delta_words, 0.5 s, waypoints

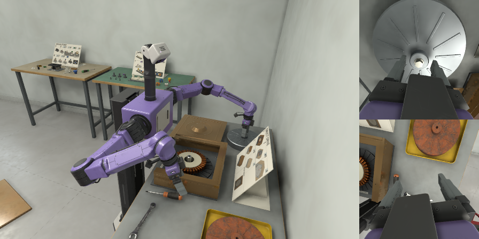R 29 667 702, 37 93 4, 10 0 -99, 94. L 510 871 1442, 0 100 0, -52 0 -85, 65. Base. Camera 941, 2 47 88, 100 -3 0

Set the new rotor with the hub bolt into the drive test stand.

R right 0 L down 19 near 1 tipaway 0 B500500500
